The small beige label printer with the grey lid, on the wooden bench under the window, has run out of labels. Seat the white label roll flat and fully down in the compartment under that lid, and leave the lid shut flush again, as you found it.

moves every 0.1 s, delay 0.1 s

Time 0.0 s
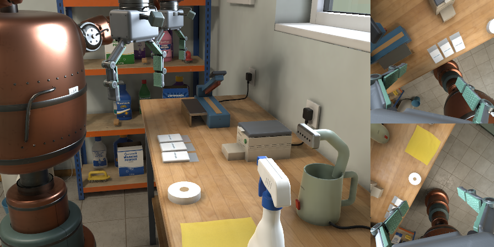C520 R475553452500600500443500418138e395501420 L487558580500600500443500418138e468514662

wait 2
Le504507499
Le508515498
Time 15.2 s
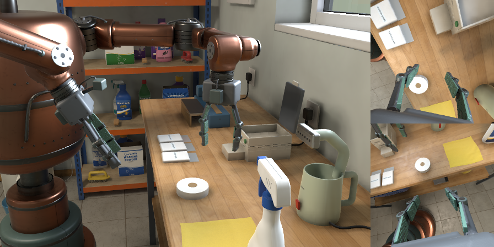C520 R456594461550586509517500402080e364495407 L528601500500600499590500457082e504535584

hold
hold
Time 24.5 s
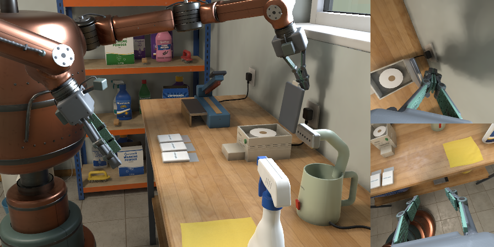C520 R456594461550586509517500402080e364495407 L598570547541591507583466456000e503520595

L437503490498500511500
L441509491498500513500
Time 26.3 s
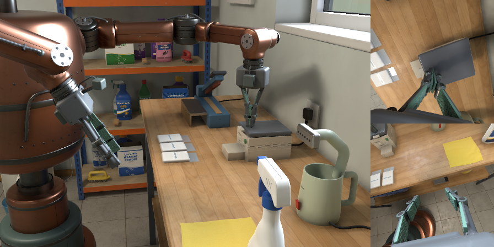C520 R456594461550586509517500402080e364495407 L555601539501600499591499458000e503533609

hold
hold
L499496500
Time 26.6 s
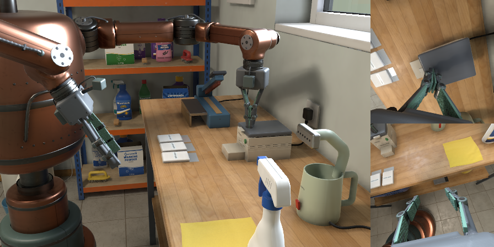C520 R456594461550586509517500402080e364495407 L555601539501600499591499458000e503533609

L497483500501500501540
L488465498500500501540
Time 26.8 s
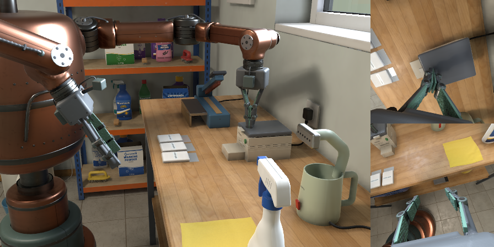C520 R456594461550586509517500402080e364495407 L555601539501600500591499458000e503533609

L478450496500500500540
L468446495500500500540
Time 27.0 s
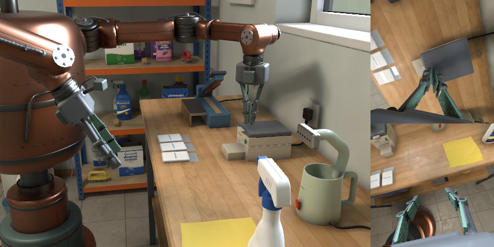C520 R457594461550586509517500402080e364495407 L555597539500600500591500458005e503531609

L466448495500500500540
L470459496500500500540
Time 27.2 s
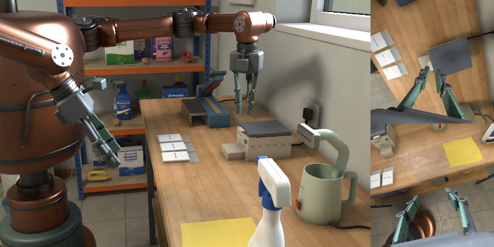C520 R456594461550586509517500402080e364495407 L548586538500600500591499458026e502527611

L477469497500500500540
L486481498501500501540
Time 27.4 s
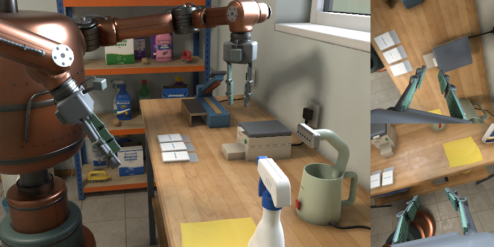C520 R456594461550586509517500402080e364495407 L543579537501600500591499458044e501524613

hold
L498497500
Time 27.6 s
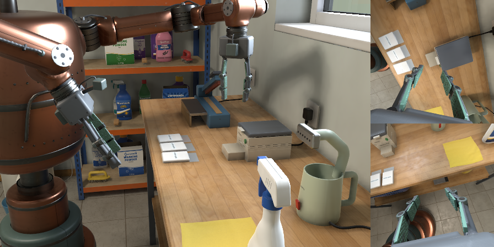C520 R456594461550586509517500402080e364495407 L541576537501600500591499458062e501522613

hold
hold
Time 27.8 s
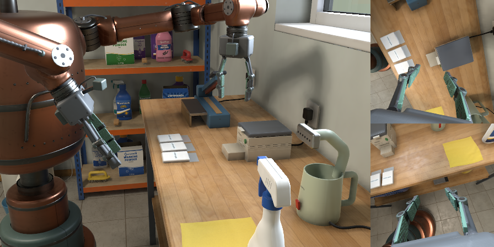C520 R456594461550586509517500402080e364495407 L541576537500600500591500458079e501522613

hold
hold
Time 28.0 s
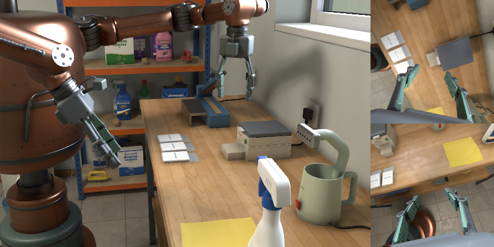C520 R456594461550586509517500402080e364495407 L541575537500600500591500458079e501522613

hold
hold
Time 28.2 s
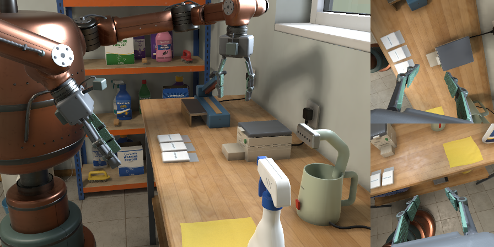C520 R456594461550586509517500402080e364495407 L541575537500600500591500458079e501522613

hold
hold
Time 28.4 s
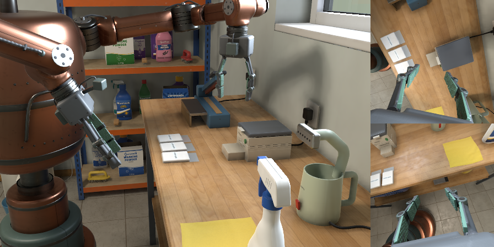C520 R456594461550586509517500402080e364495407 L541575537500600500591500458079e501522613

hold
hold
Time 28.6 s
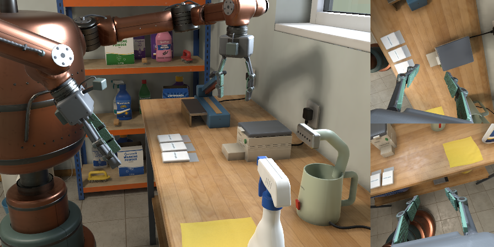C520 R456594461550586509517500402080e364495407 L541575537500600500591500458079e501522613

hold
hold
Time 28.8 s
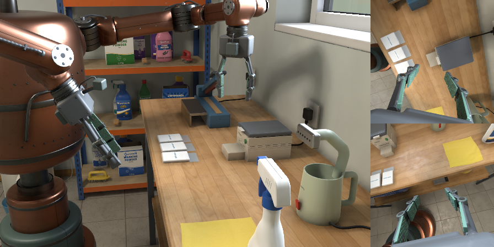C520 R456594461550586509517500402080e364495407 L541575537500600500591500458079e501522613

done
